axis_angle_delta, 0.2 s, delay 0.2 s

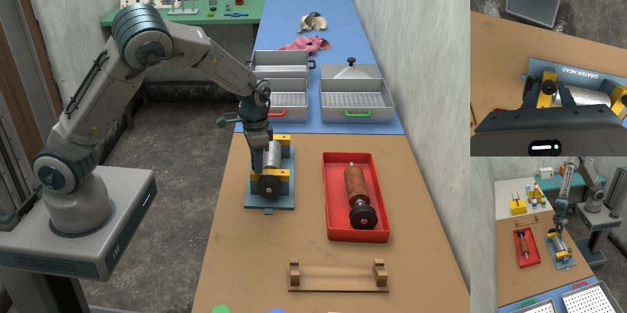R 466 246 960, 1 0 -100, -38 93 0, 39. Camera 646 -730 1647, -20 81 -55, 98 20 -5

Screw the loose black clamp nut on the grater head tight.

position: 0.0 0.1 0.0; rotation: 0.04 0.04 -1.00 0.5; gripper: 0.3
